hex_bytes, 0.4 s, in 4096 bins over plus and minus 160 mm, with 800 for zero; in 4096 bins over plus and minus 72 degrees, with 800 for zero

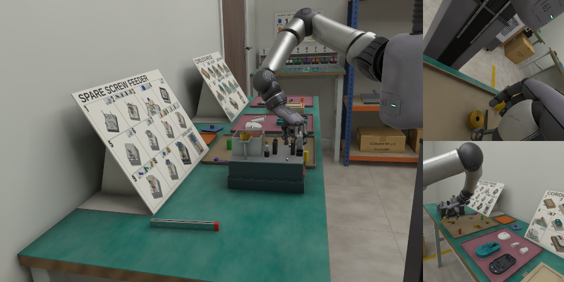R 222 327 964, 0 100 0, 70 0 -71, 25, tips 12 13 104, 13 65 106, 6 37 62, -9 34 55. Base. Camera 369, -2 30 95, 100 6 0

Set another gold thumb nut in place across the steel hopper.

8048028AA7FE8017F1AF4800800800800800800800800800800800800800800800
